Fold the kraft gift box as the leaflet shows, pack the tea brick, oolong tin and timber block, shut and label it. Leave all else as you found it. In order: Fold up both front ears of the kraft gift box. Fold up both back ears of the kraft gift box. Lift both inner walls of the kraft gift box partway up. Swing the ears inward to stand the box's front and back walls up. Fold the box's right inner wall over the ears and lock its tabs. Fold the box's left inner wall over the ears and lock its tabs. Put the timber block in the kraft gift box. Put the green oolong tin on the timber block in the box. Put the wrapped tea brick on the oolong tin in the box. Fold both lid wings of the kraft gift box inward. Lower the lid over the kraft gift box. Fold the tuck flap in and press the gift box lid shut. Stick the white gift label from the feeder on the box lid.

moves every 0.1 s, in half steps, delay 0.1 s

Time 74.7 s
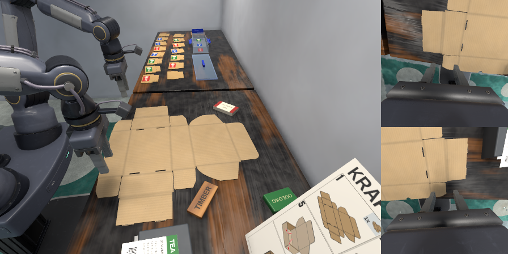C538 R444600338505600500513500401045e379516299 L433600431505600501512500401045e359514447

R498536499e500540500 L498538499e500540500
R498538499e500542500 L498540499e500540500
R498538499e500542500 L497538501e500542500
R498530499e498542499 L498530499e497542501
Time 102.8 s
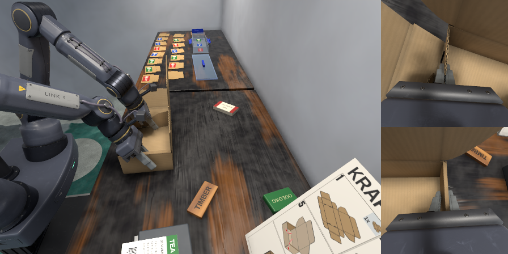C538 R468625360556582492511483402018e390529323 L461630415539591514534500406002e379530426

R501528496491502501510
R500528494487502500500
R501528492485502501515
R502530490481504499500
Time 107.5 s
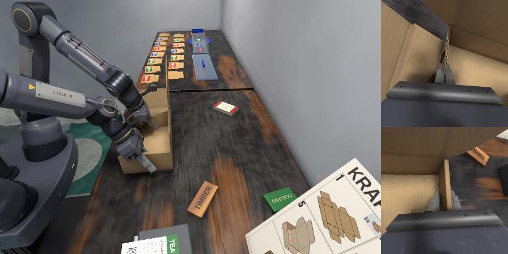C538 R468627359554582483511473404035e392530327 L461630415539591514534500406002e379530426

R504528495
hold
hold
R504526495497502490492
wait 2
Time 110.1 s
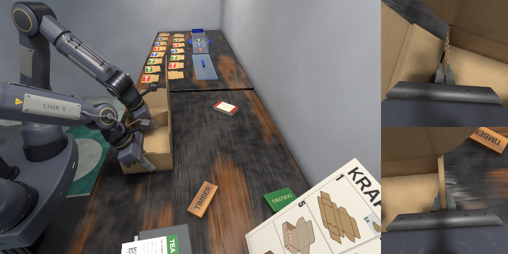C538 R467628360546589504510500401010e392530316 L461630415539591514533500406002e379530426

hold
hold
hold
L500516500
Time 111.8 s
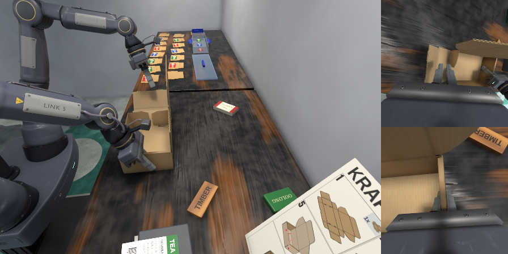C538 R467628361546589505510500401010e391530316 L459597444533589468514461409008e364531453

L491564571478512502500
L495582543487508501500
L496588516
L497556501
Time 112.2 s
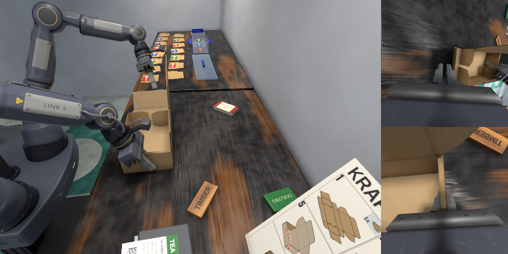C538 R467628361546589505510500401010e391530316 L458612458529584454509449414008e372536460

L498518499502500501500
L499500497
hold
hold
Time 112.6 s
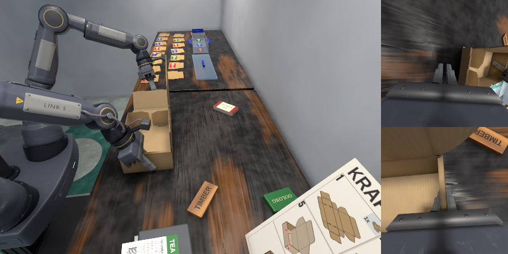C538 R467628361546589505510500401010e391530317 L458617458529584454509450414008e373537460

hold
R499500497
R500502496
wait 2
L502518467500500500540
L505532436500500500540
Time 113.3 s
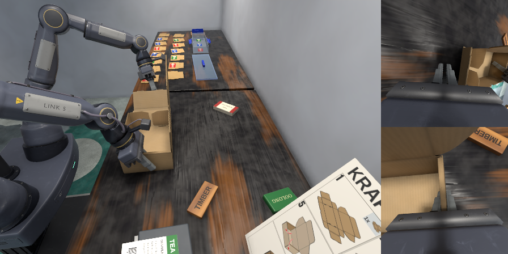C538 R467628361546589505510500401010e391530316 L458619455529584454509450414008e373537460

L505514429500500500540
L503484439501500498538
L502466448500498494500
L502462448502494490500
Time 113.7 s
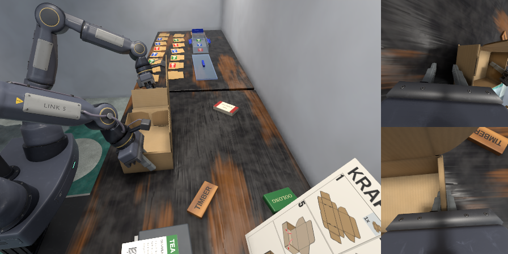C538 R467628361546589505510500401010e391530316 L460618441531584455509450414050e372534457

L505464440502490484500
L506468432502488477500
L504478431502488477500
L504486431501490481500
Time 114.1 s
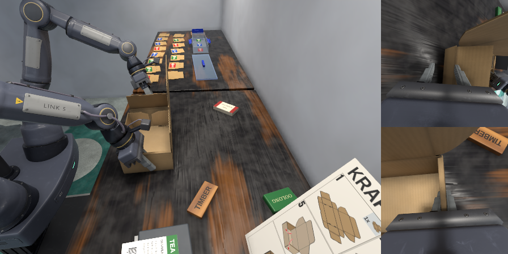C538 R467628361546589505510500401010e391530316 L461611428546579459509450414050e364530453

L503494435500494489500
L501500439501500496500
L502510460506500500500
L500520483512500502500
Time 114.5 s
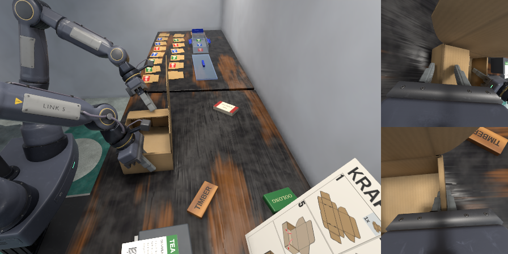C538 R467628360546589504510500400010e391530316 L462611417551577463509452413050e364529450

L500526496522502504500
L498532499533502504496
L499538504537500503500
L499542508537498503490
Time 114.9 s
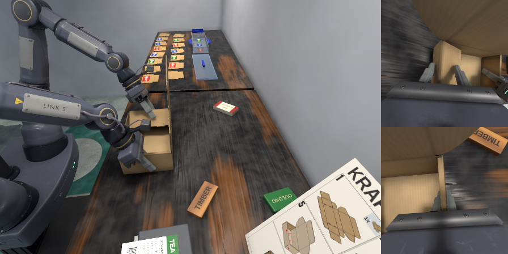C538 R467628360546589504510500400010e391530316 L462617416550584479509471405050e367528443

L499544508537498499500
L500540506536498494479
L500522511534500494500
R499502502501500498525 L499508515537500497484
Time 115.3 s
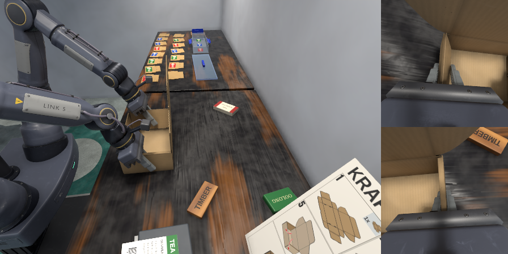C538 R467628361546588505510500401010e391530316 L462625417552585502509496401027e371527428

L499502521539500499500e502502413
L501496515534500500500
L502496511524498498500
R500502500499500497500 L502500507
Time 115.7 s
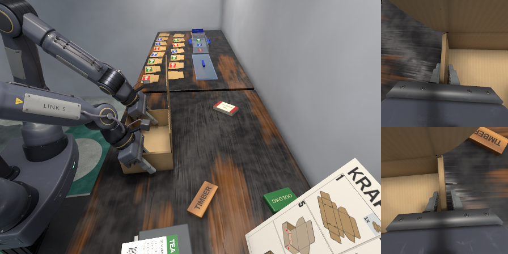C538 R467628361546588505510500400035e391530316 L462625420552583519509517402017e370527415

R501500496486498493500 L500510506509498499494
R505496491473498488500 L501520509511498500508
R506494489468500484500 L499520508
R507494492468500484500 L499524508511496500510
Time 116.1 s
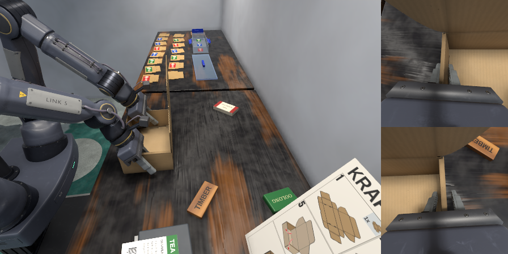C538 R468627359552585491510484402035e391530323 L462625420553583520508518402019e371527414

R505502493474498488500 L498528510513496500500
R502514494481500493500 L501524509513498500500
R502524494 L500526511513498499500
R500530494494502498500 L500530511513496499491
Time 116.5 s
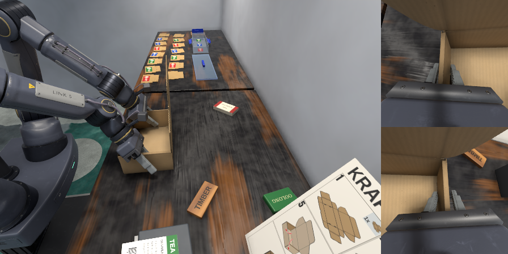C538 R468627358556580481511470405035e392530328 L462626421552582524507524403029e372528411

R500530494 L500532511511494498500
L500534511
L500536511
L500536511508494496496
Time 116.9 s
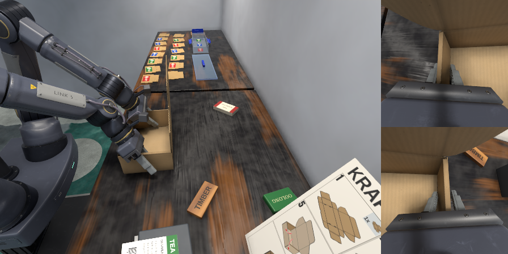C538 R468627358555582481511471405035e392530328 L462627421551582527508526404025e373528409

hold
L501534509506498496500
R504524495495502492500
L502532507506498496510
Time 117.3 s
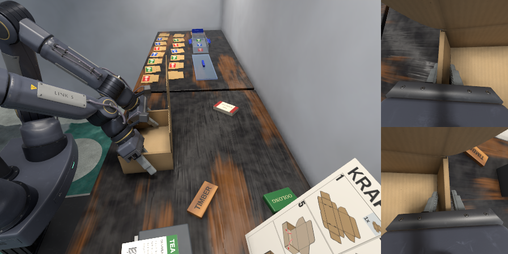C538 R468627358554582481512470405035e392530328 L462627421550582528508527404026e373529408

L501532509506498496504
hold
hold
hold
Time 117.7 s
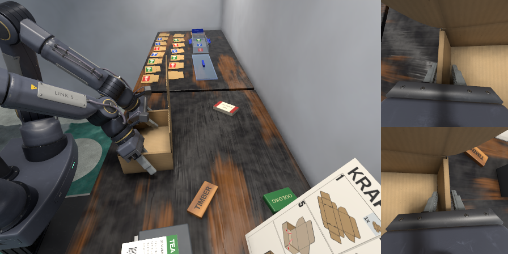C538 R468627358554582481512470405035e392530328 L461628421549582529508529405030e374529408

L504528506
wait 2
R505502504511502493515 L504502500491498490519
R504480512524502494500 L505478493481498489500
R503464510516502491500 L505462493485500488500
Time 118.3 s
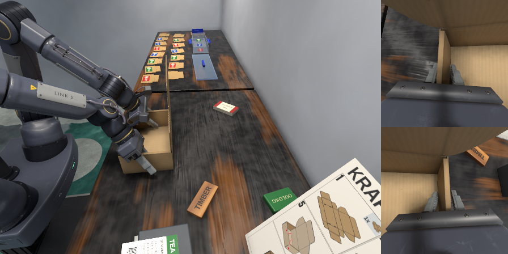C538 R468627359553584486511477403035e391530324 L462627421549583525509523403030e371528413

R498460506 L501460496
R497474501501500496500 L500476500
R500492500 L500492500
hold
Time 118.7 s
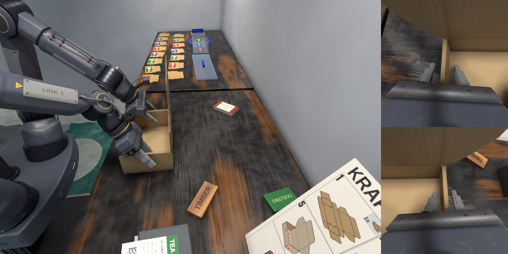C538 R468621360556583490510481402035e388529322 L462621420552582521510519402050e368526416

hold
hold
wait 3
R497500501 L498502499
hold
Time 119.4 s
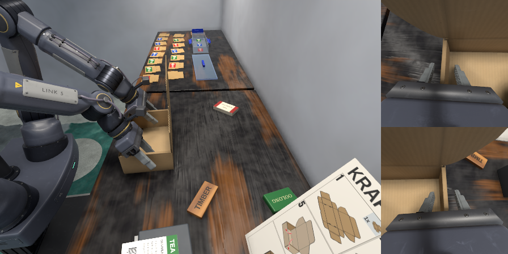C538 R469621360556582490510481402050e388528322 L462621420553582521510519402050e368526415

hold
hold
R499498502 L498498499
R500490500e504492501 L498490499e503490499
R498478499e504478501 L498478499e503478499
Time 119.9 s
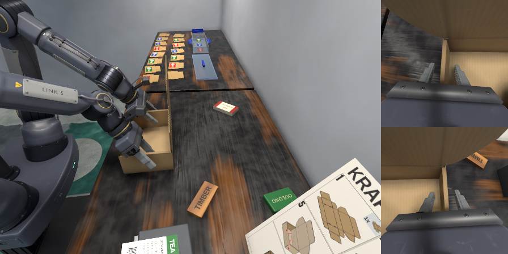C538 R469620360556582490510481402050e388528322 L462620420553582521510519402050e368525415

R498468499e502468501 L498468499e503468499
R497460501e502462501 L497460501e502462501
R498450499e498458499 L499450502e499458504
R498446499e497456497 L500446500e499456504
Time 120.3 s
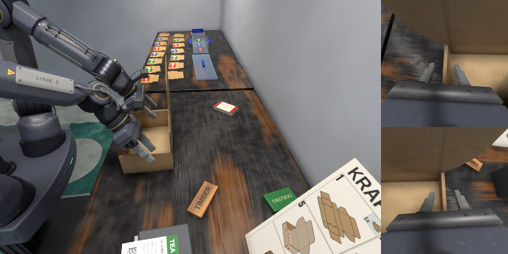C538 R469611360556582490510481402050e388519321 L462611420553582521510519402050e368517416

R498456499e502460501 L498456499e500460500
R500458500e504460501 L498458499e503460499
R498460499e503460503 L497460501e503460499
R498458499e501460503 L498458499e503460499
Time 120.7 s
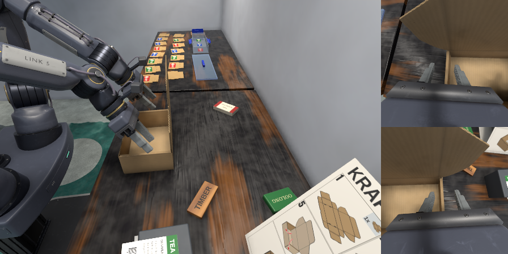C538 R469601360556582490510481402050e388510321 L462601420553582521510519402050e368508416

R497456501e502460501 L498458499e503460499
R498456499e502460501 L498456499e502460501
R498460499e503460503 L497460501e503460499
R497460501e503460503 L497460501e503460497
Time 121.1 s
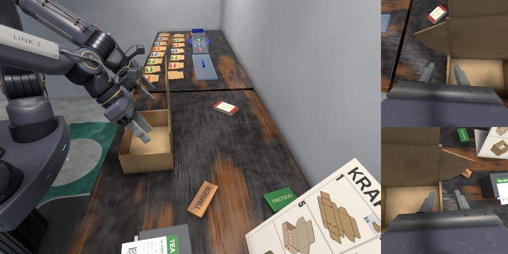C538 R469592360556582490510481402050e387501321 L462592420553582521510519402050e368499416

R498460499e504460501 L498460499e503460499
R498456499e502460501 L498456499e502460501
R498458499e502460501 L498456499e503460499
R497458501e501460503 L498458499e503460499
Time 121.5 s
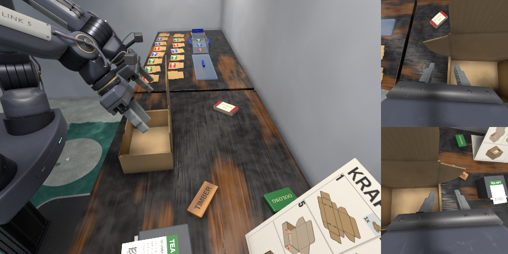C538 R469583360556582490510481402050e387492321 L462583420553582521510519402050e368490416

R498460499e501460503 L498460499e503460499
R498458499e502460501 L497458501e503460499
R498460499e504460501 L497460501e503460499
R498466499e505462504 L498466499e508462495
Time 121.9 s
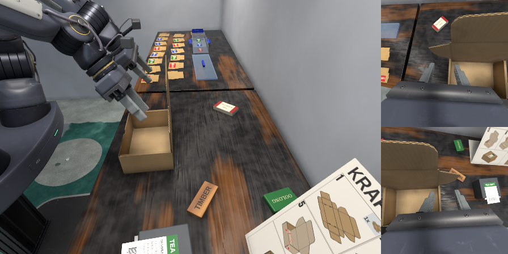C538 R469574360556582490510481402050e388483321 L462574420553582521510519402050e368481416

R497478501e506470507 L498478499e509470493
R497488501e504484506 L498488499e506484496
hold
R498498499 L497498501
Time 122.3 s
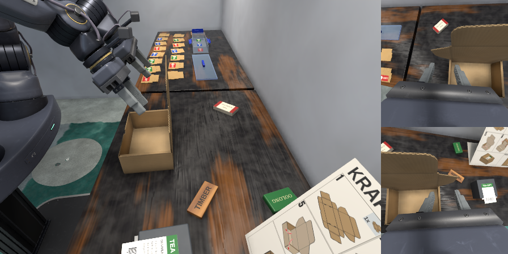C538 R469571360556582490510481402050e388479322 L462571420553582521510519402050e369476415

hold
hold
R504518465499490504520 L496522533495498507490
R512540432498478510500 L493548566490496515500
R515550418500474513500 L492560578489496519500
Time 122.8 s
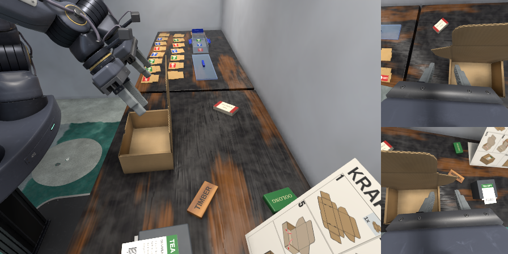C538 R469574355554584492516480403052e389479318 L462575425549585520510517402050e373478421

R514548422500474513500 L496554575489498517500
R513546419498476512500 L505540579487498517500
R513548419498474510500 L517526581487496519500
R514548422500474511500 L536498575487496519500
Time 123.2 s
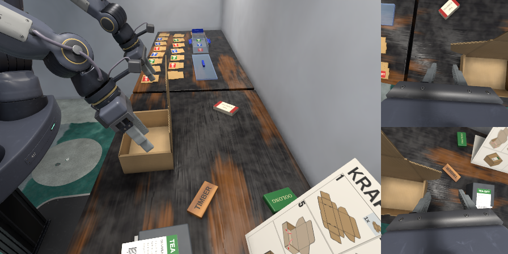C538 R473585337547588501536482408070e394483306 L463586442537592513510509401040e382483436

R515548418500474513500 L552476566489496519500
R515548418498474512500 L561464561489496519500
R516550423498472512500 L558464556489498517500
R528550448498472512500 L534476536
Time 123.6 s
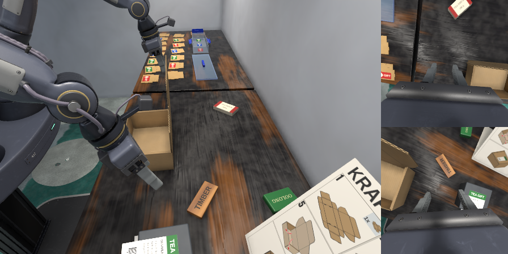C538 R477596320537592509555486417070e400492292 L475581456523597504512502401040e392492444

R543550477497472514500 L508490512497500501500
R555548512497470514500
R565546539500472513500
R569544551498474512500
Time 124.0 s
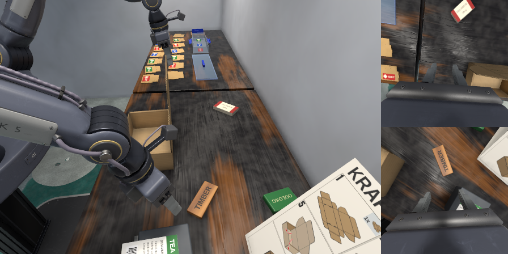C538 R487607318525596515572492432070e415508288 L477579459520598502512500401040e393493445

R566542552498474510500
R566540552498474510500
R562538546498478510500
R537522527498486506500
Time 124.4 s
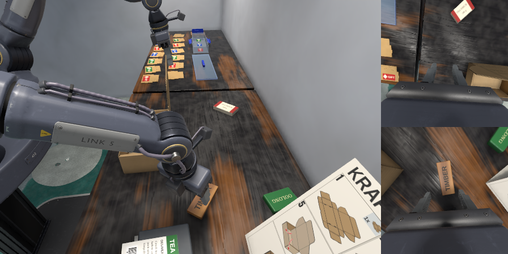C538 R502617329512598518585499447070e430527297 L477579459521598502512500401040e393492445

R512506509
R500496500501500498500
R498496499
hold
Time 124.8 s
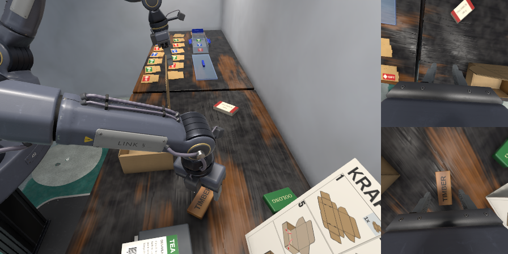C538 R506619332510598518587500451070e432529299 L477579459521598502512500401040e393492445

hold
hold
R498496499
hold
hold
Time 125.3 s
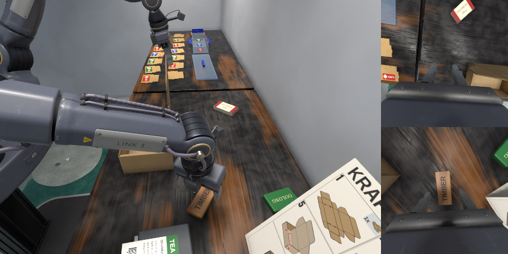C538 R506619332510598518587500451070e431529299 L477579459520598502512500401040e393492445

hold
R499522504
R501544509
R502546507
R499534504500500500472
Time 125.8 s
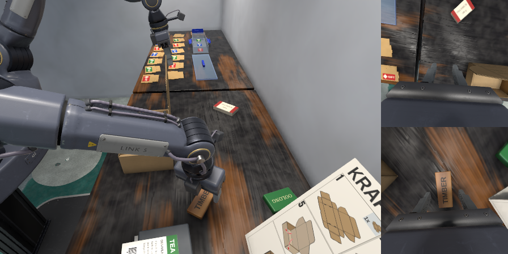C538 R506625333510598518587500451070e433534300 L477579459520598502512500401040e393492445

R498522499
R498512499
R498504499
hold
